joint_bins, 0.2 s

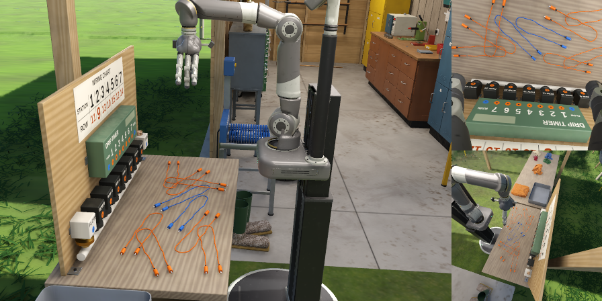R joints 17 -4 15 91 -37 115 -130, 461 -8 577, 0 0 -100, 0 100 0, 152, tips 0 -93 176, 30 124 157, 0 90 178, -30 124 157. Torso joints 836. Base. Camera 295 1812 1005, 0 -93 -38, -100 -1 3

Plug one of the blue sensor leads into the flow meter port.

128 128 128 128 128 128 128 255 128 128 128 128 128 128 128 128 128 128 128 128 128 128 128 143
